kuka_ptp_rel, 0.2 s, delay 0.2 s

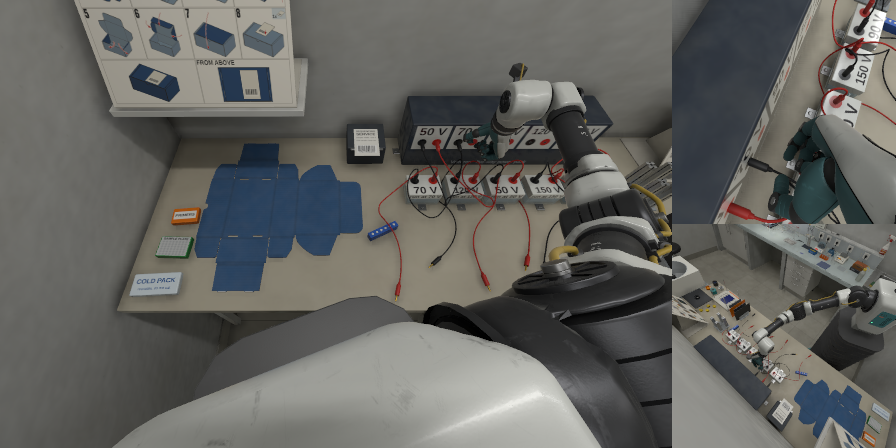R joints 19 57 60 -134 74 -81, 471 -579 136, 51 34 -79, -30 -79 -53, 8, tips 17 30 106, 18 64 108, 6 43 73, -10 41 64, -22 39 59. Torso joints 428. Base. Head -20 60. Camera 54 -29 714, 46 -17 -87, -34 -94 0

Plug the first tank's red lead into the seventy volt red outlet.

PTP_REL {A1 -7.38, A2 3.94, A3 11.25, A4 2.40, A5 -0.20, A6 11.84}
GRIP(10.6)
SET_thumb({thumb_x 0.4, thumb_y -1.0, thumb_z 0.0})
SET_ring({ring_x 0.0, ring_y -1.0, ring_z 0.9})
